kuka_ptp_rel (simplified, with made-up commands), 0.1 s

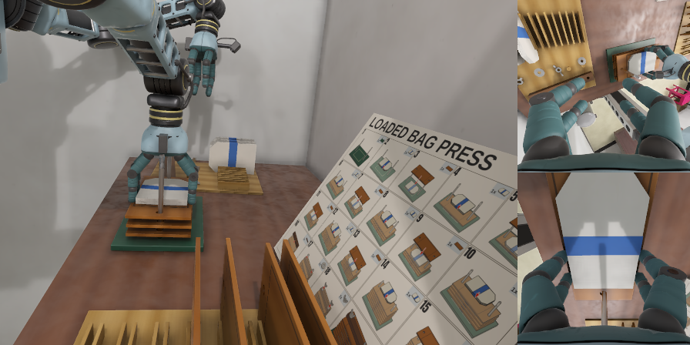R joints 96 -2 -117 85 100 -64 78, 410 68 77, 0 0 -100, 100 7 0, 92, tips 19 -54 131, 19 54 132, -19 54 131, -19 -54 132. L joints 65 74 -49 94 -74 102 -74, 448 357 265, -4 -37 -93, -10 -92 38, 50, tips 19 33 131, 19 -33 131, -19 -33 131, -19 33 131. Torso joints 740. Base. Camera 517 -639 333, 10 96 -27, 99 -7 10

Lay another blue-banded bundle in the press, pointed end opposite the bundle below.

R: PTP_REL {A1 0.40, A2 0.26, A3 0.38, A4 0.22, A5 0.26, A6 -0.41, A7 -0.13}
R: GRIP(98.1)
L: GRIP(49.6)
